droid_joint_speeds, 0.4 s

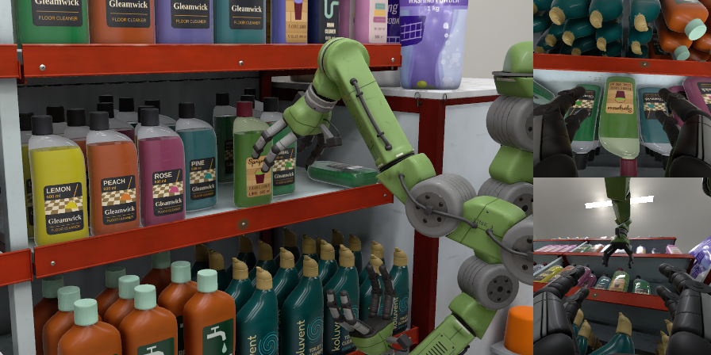R joints -20 7 -5 48 -57 151 -33, 408 -103 1008, 30 1 95, -65 -73 21, 104, tips 18 -60 147, 18 60 147, -18 60 147, -18 -60 147. L joints -31 22 71 54 136 138 31, 561 -134 1260, 45 -45 -77, 69 72 -1, 102, tips 18 59 146, 18 -60 146, -18 -59 146, -18 59 147. Torso joints 744. Camera 448 1215 1482, 11 -98 -19, -99 -11 0

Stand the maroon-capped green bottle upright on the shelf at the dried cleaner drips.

[0.00, 0.00, 0.00, 0.00, 0.00, -0.01, 0.00, 0.18, 0.000, 0.000, 0.000, 0.000, 0.000, 0.000, 0.000, 0.000, 0.000, 0.000, 0.000, 0.000, 0.01, -0.03, 0.04, 0.02, -0.02, 0.03, -0.03, 0.19, 0.000, 0.000, 0.000, 0.000, 0.000, 0.000, 0.000, 0.000, 0.000, 0.000, 0.000, 0.000, 0.000]
